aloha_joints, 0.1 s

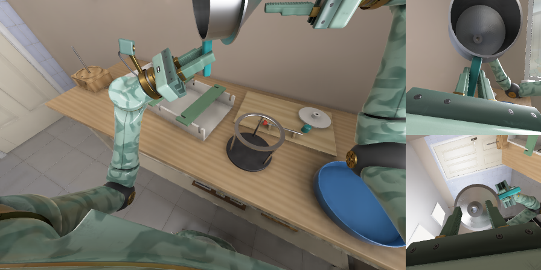R joints 75 12 -15 93 -105 93 37, 508 -20 434, -4 100 -5, 0 -5 -100, 50. L joints 28 9 -2 128 -106 59 -63, 471 85 331, 38 -83 40, -86 -47 -17, 18. Torso joints 282. Base. Camera 162 18 459, 59 15 -79, 24 -97 0
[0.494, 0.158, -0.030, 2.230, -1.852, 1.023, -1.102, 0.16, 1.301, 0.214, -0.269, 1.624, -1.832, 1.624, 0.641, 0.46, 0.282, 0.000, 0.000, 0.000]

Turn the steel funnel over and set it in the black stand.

[0.499, 0.170, -0.036, 2.237, -1.869, 1.027, -1.082, 0.00, 1.291, 0.265, -0.244, 1.627, -1.802, 1.654, 0.626, 0.46, 0.282, 0.000, 0.000, 0.000]
